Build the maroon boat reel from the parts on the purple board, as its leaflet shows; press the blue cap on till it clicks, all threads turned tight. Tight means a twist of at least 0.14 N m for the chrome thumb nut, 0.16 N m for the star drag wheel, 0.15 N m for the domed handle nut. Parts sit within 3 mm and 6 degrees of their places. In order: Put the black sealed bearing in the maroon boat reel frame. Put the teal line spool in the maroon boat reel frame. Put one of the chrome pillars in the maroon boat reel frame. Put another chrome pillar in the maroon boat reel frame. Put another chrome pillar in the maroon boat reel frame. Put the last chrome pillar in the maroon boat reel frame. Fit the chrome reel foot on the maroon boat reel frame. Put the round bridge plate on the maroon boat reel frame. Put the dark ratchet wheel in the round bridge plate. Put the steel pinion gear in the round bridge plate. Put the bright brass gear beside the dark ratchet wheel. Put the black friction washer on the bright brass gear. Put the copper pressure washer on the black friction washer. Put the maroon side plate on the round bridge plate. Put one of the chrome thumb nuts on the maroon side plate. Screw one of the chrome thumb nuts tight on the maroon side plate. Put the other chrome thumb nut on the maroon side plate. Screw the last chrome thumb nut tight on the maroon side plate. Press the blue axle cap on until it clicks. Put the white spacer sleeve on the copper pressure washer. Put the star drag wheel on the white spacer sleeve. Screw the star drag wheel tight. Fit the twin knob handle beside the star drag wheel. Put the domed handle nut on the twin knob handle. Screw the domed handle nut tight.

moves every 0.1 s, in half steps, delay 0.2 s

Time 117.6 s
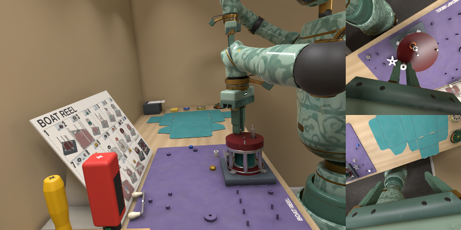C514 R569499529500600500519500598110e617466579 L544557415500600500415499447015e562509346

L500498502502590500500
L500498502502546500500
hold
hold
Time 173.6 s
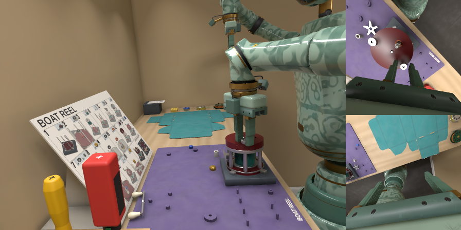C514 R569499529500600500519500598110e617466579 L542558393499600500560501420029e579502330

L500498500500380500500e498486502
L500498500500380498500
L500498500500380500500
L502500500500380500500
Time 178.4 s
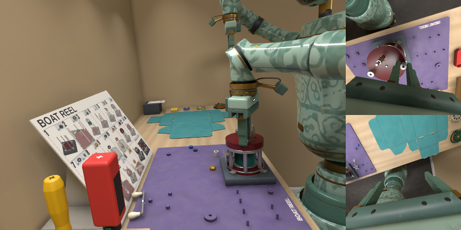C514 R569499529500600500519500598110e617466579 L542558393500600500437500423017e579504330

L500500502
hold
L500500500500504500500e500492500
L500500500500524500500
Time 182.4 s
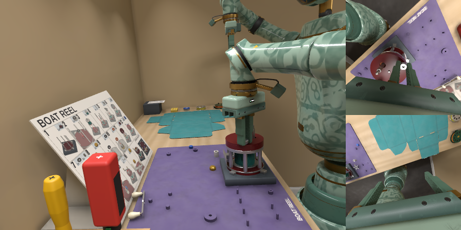C514 R569499529500600500519500598110e617466579 L542558393500600500417500445016e579504330

L502498500500500500513
hold
hold
L500500500
L500486500500498500500
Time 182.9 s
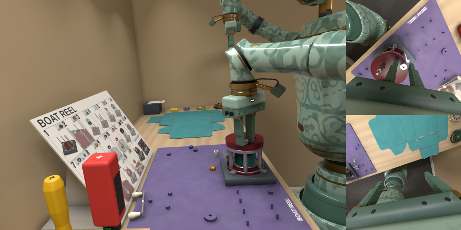C514 R569499529500600500519500598110e617466579 L543558393500600500417500445029e579504330

L500458500
L495444510500488500500
L488452527500472500500
L478470550500450500500
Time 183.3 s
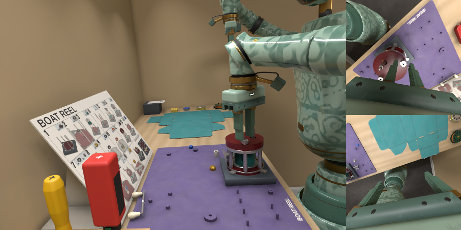C514 R569499529500600500519500598110e617466579 L542552393500600500418500443029e578503331

L466490572500426500500e434478555
L459508587500410500500
L455522595500402500500
L454532599500398500500
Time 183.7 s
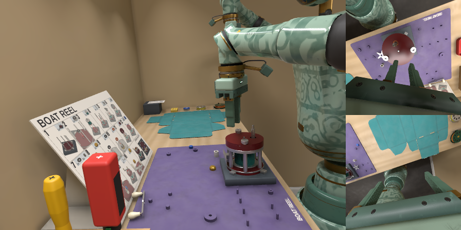C514 R569499529500600500519500598110e617466579 L535548407500600500456500410029e565498342

L454540599500396502500
L454546599500396502500
L452552601502396502500
L452556601502396502500
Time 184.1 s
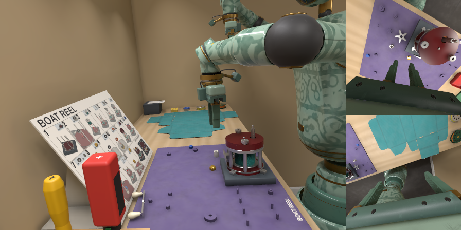C514 R569499529500600500519500598110e617466579 L527555426500600499521499402029e554496356

L454558601502396502500
L456562597502400502500
L457564591502406502500e484524609
L464558573502422502500e493522592
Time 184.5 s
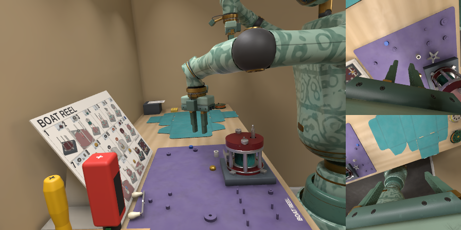C514 R569499529500600500519500598110e617466579 L515568449501600499587499451029e544500385

L476546548502448502500
L488528525502472502500
L497514508
hold
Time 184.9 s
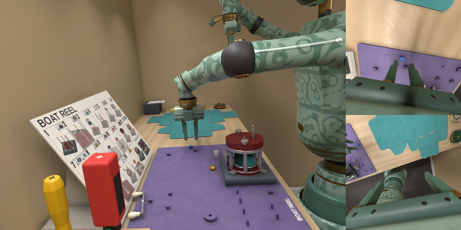C514 R569499529500600500519500598110e617466579 L510577460501600499599499489029e543503398

hold
hold
L498516500
L496532500
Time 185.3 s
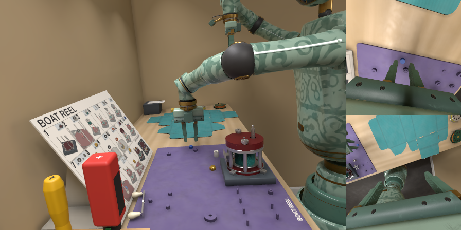C514 R569499529500600500519500598110e617466579 L510578461500600500600500491029e543504400

L498534500
L500524500
hold
L502502500502500500479
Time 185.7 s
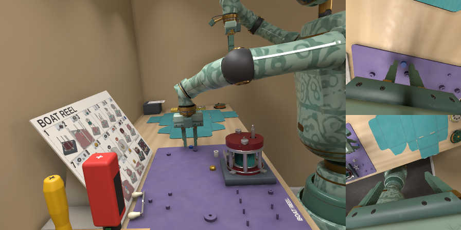C514 R569499529500600500519500598110e617466579 L509585461500600500600500491029e543508401

hold
hold
hold
L500496498
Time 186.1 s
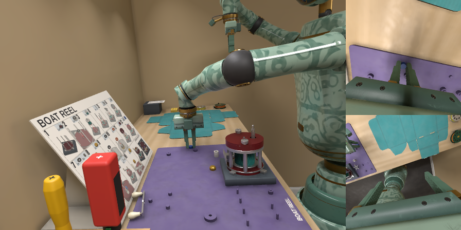C514 R569499529500600500519500598110e617466579 L509585461500600501600500491015e543509401

L502478496500498500500
L507456488500492500500
L523438464498474500500
L541430437498456500500
L553426416500444498500
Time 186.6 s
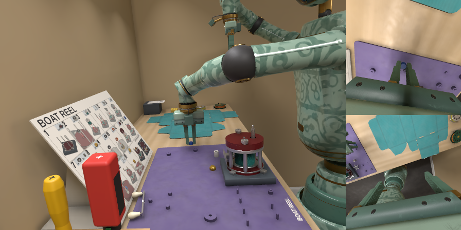C514 R569499529500600500519500598110e617466579 L511577458500600501600500500015e543503395

L559426404500436498500e524422400
L564428401498432498500e536424398
L566432399498430496500e548428399
Re500500500 L566436397498428496500e558438402
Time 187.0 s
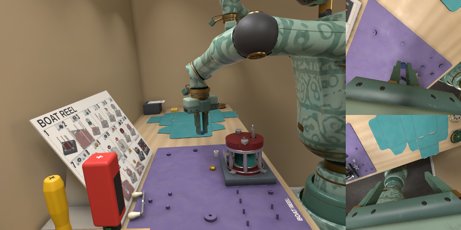C514 R569499529500600500519500598110e617466579 L521564441498600501593501537015e545491379

L566440397498428496500
L566446397498428498500
L564458401498430498500
L554480418498442498500
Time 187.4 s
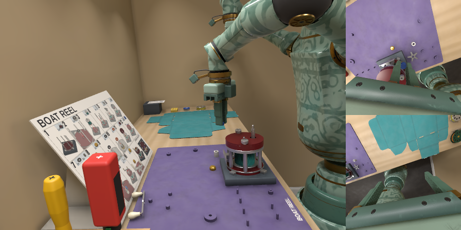C514 R569499529500600500519500598110e617466579 L536549418498600501557500582015e562477352

L539500439498456498500e546526443
L521518463498474498500e523530468
L509528483498488498500e505524486
L504520496
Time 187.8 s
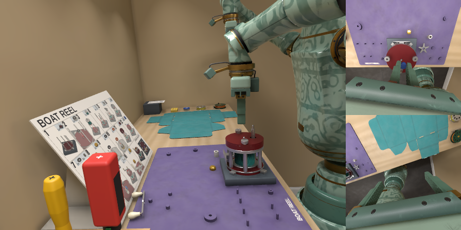C514 R569499529500600500519500598110e617466579 L545548404499600500527500596015e573480339

hold
hold
hold
L498516500
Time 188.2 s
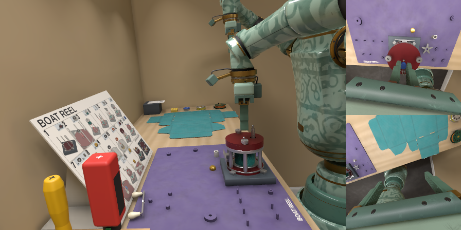C514 R569499529500600500519500598110e617466579 L545551404500600500526500597015e572481338

L498530502502500500500
L500532502
L500524502
L500520500
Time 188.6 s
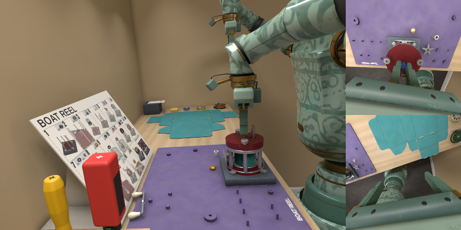C514 R569499529500600500519500598110e617466579 L545556404500600500526500597015e571484339

L500516500
hold
L500512498500500498500
L500502498
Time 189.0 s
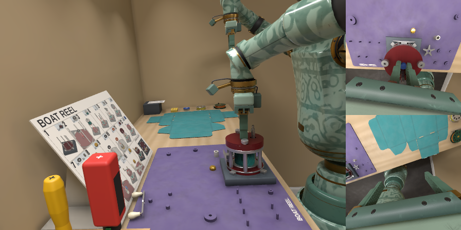C514 R569499529500600500519500598110e617466579 L545558404499600500526500597015e571485339

L500492498
L500490500
hold
hold
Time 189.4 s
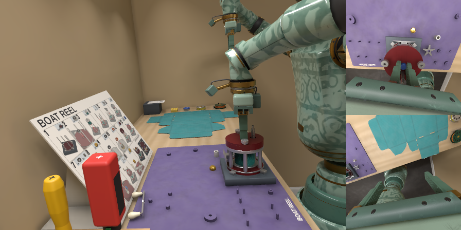C514 R569499529500600500519500598110e617466579 L545558404500600501526499597015e571485339

hold
L500490500500500500510
L500490500500500500508
hold
L502500498
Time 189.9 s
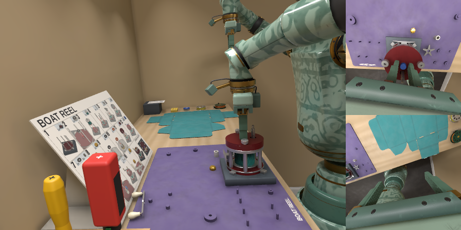C514 R569499529500600500519500598110e617466579 L545557404500600501526499597024e571484339

L502496500
L500476502
L497456510500500500507
L485454535
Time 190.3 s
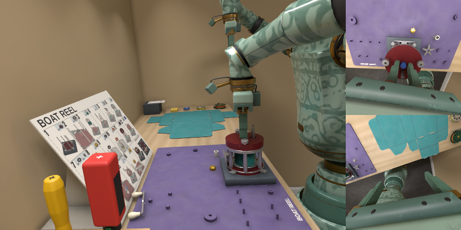C514 R569499529500600500519500598110e617466579 L545556404500600501526499597023e571484339

L473468564
L459496591
L454522605
L456554599500500502500
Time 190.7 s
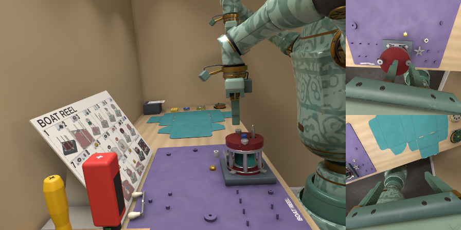C514 R569499529500600500519500598110e617466579 L541548414500600500526499597030e567478345

L464578583
L475596560
L485602539
L492584519
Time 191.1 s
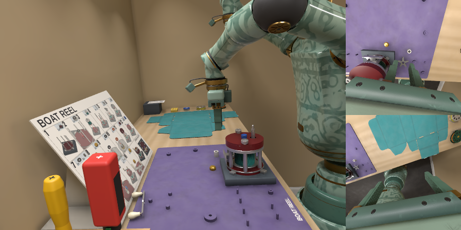C514 R569499529500600500519500598110e617466579 L531563434500600499526501597030e550483370

L497558508
L500530502
hold
hold
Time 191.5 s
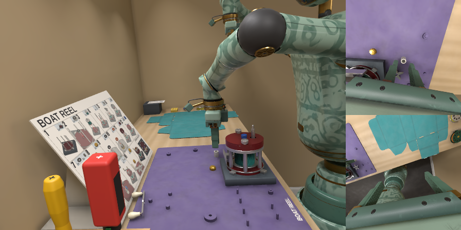C514 R569499529500600500519500598110e617466579 L530577437500600500526500597030e547491374

hold
L500518500
L500534500
L500536500
L500524498
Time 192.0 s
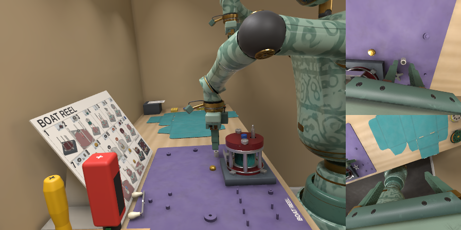C514 R569499529500600500519500598110e617466579 L530578437500600500526500597030e546492374

L502512498
L500504500502500500478
L500500500
hold
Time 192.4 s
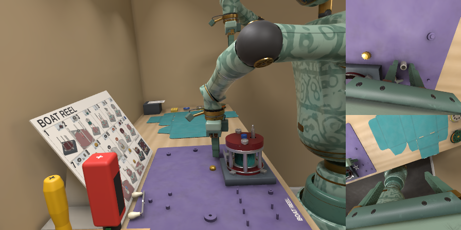C514 R569499529500600500519500598110e617466579 L530584437500600500526500597030e546496375

hold
L502494500
L502466498e504472498
L502432496
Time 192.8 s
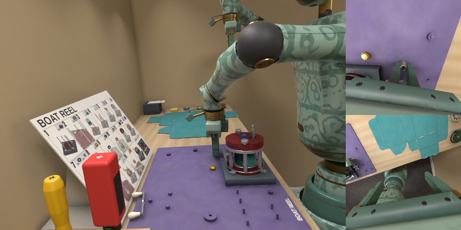C514 R569499529500600500519500598110e617466579 L530584437500600501526499597015e546496375

L509400487
L518384473498500500500
L530380454
L541390437
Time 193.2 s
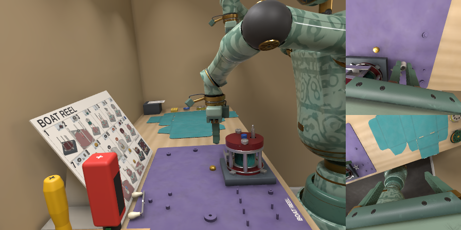C514 R569499529500600500519500598110e617466579 L531568435499600501526499597015e548487372

L550404420
L557422408
L562446402
L559468408
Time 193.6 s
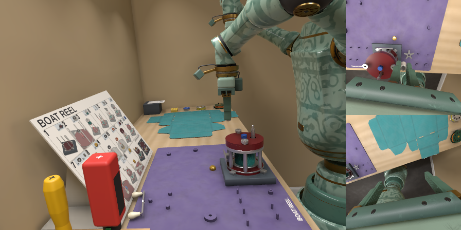C514 R569499529500600500519500598110e617466579 L540546421498600501526499597015e559474356

L545492431
L527508458
L513510481
hold
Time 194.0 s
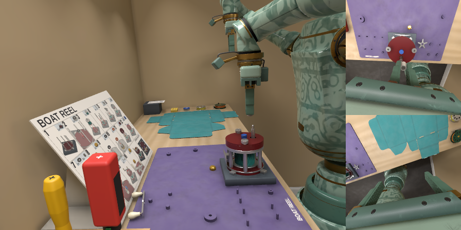C514 R569499529500600500519500598110e617466579 L551541404499600501526499597015e576478336

hold
hold
L500512502
L500524502500500498500
L500526502
